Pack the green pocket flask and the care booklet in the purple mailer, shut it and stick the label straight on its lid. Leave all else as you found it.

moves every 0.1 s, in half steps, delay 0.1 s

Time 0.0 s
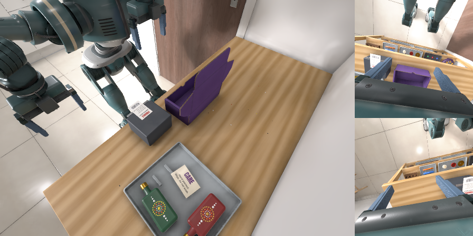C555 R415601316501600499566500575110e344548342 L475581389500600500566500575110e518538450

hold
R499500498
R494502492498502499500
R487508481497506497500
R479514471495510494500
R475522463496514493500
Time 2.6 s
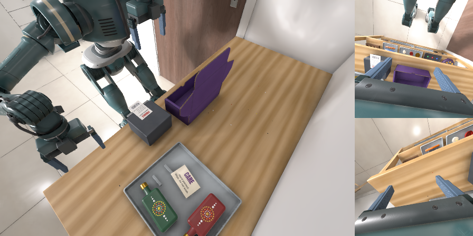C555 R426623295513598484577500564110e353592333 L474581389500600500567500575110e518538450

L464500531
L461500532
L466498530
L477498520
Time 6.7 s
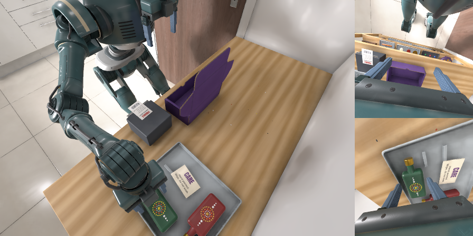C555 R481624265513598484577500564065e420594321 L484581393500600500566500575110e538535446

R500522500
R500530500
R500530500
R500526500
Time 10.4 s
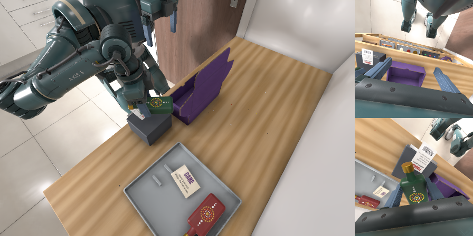C555 R476601333515599502486500599058e401579318 L484581393500600500566500575110e538535446

R533498564502464499500e540486497
R547504560501464496500e554492499
R561514556501466496500e566504501
R570516552502466494500
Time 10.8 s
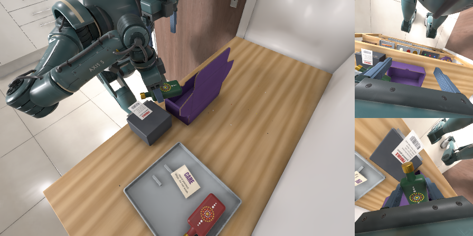C555 R484602345515599507463499593058e409577318 L484581393500600500566500575110e538535446

R573518551502464494500
R573520549502464494500
R573522549501466496500
R570524546501468496500
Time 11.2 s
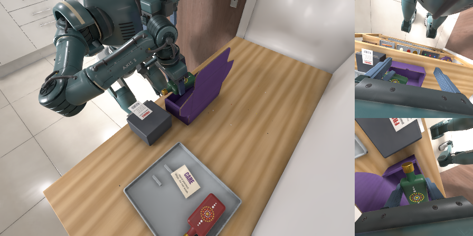C555 R500606356516598512439500579058e426579320 L484581393500600500566500575110e538536446

R559524534502474494500
R542524521501482496500
R524520509501492498500
R512514501
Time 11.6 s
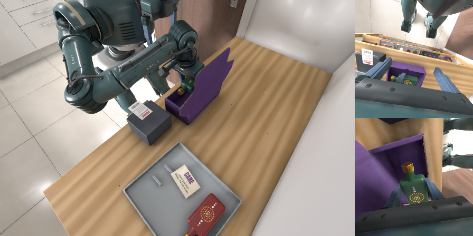C555 R512612362515598515426501568058e438582324 L484581393500600500566500575110e538536446

R502506499501498498500
hold
hold
hold
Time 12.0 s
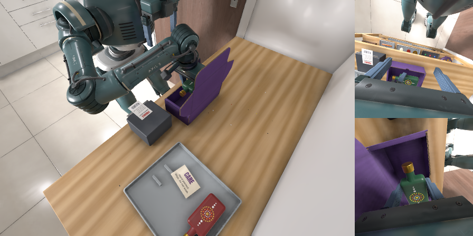C555 R513613362516597516426501567058e439583325 L484581393500600500566500575110e538536446

R502504499
R503512497
R506524495501500502500
R506536495
R503546497
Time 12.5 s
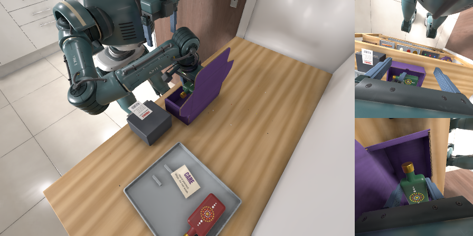C555 R513616362515598516426501567058e439584325 L484581393500600500566500575110e538536446

R501550498
R501550498
R500546500
R500538500
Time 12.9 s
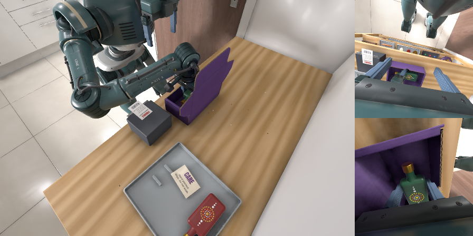C555 R514628361515598516426500567058e437591325 L484581393500600500566500575110e538536446

R499528502
R500516500
R500508500
hold
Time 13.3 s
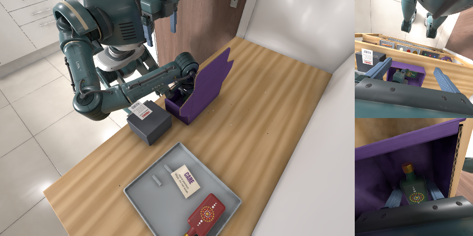C555 R514633361515598516426500567058e437593326 L484581393500600500566500575110e538536446

hold
R500504500500500500510
hold
hold
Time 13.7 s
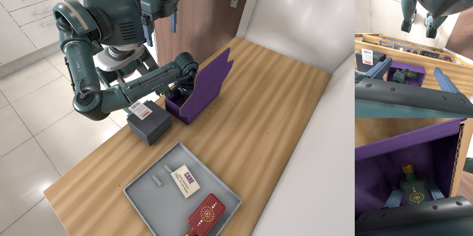C555 R514633361515598515426501567062e437593326 L484581393500600500566500575110e538536446

hold
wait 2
R500498500
R500488500
R500474500
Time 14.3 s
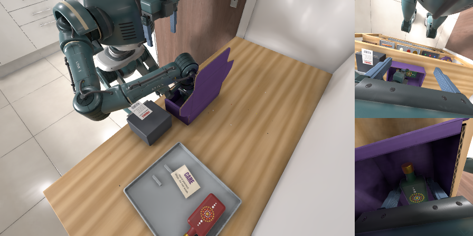C555 R514633361515598516426500567068e437593326 L484581393500600500566500575110e538536446

R499454502
R498440501
R493432496500498500500
R486432492498494499500e496460493
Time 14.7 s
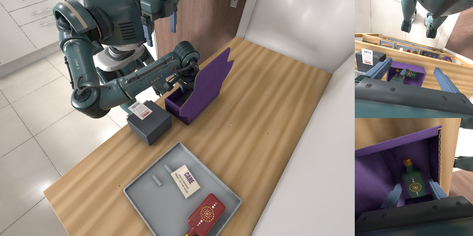C555 R513621361515598516425501566068e438587325 L484581393500600500566500575110e538536446

R469440478494488498500
R451450467492480500500
R434458455490472499500
R426464449488468499500
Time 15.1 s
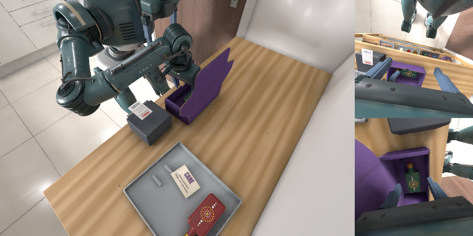C555 R505610356514598513418504557068e433582322 L484581393500600500566500575110e538536446

R425470444486466498500
R428474439486466498500
R441482430486466498500
R456492422487466500500
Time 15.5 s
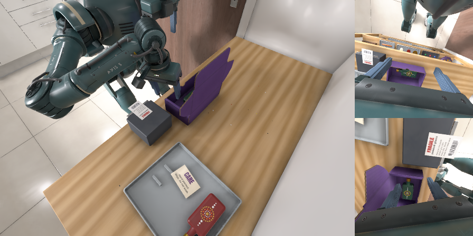C555 R488603341514599505406512531068e414579318 L484581393500600500566500575110e538536446

R471500414487466500500
R483508409485466500500e469496499
R498518410485466502500e485498500
R510528411487466502500e500502500
